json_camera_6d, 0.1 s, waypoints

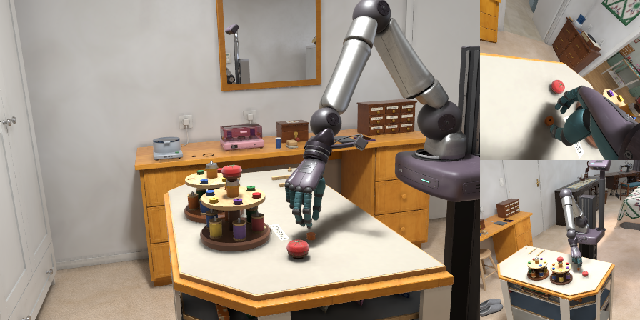R 166 136 1010, 5 97 22, -60 21 -77, 32, tips 15 23 124, 24 70 125, 6 70 125, -10 40 66, -21 39 59. Base. Camera 432, -5 -97 -23
{"arm": {"position": [0.166, 0.136, 1.010], "rotation": [0.799, 0.092, -0.594, -0.599, 0.210, -0.773], "gripper": 0.032, "thumb": [0.015, 0.023, 0.124], "index": [0.024, 0.070, 0.125], "middle": [0.006, 0.070, 0.125], "ring": [-0.010, 0.040, 0.066], "little": [-0.021, 0.039, 0.059]}, "base": [0.000, 0.000, 0.000]}

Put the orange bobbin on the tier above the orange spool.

{"arm": {"position": [0.167, 0.160, 1.016], "rotation": [0.799, 0.092, -0.594, -0.599, 0.210, -0.773], "gripper": 0.032, "thumb": [0.015, 0.023, 0.124], "index": [0.023, 0.071, 0.125], "middle": [0.006, 0.070, 0.125], "ring": [-0.010, 0.040, 0.066], "little": [-0.021, 0.039, 0.058]}, "base": [0.000, 0.000, 0.000]}
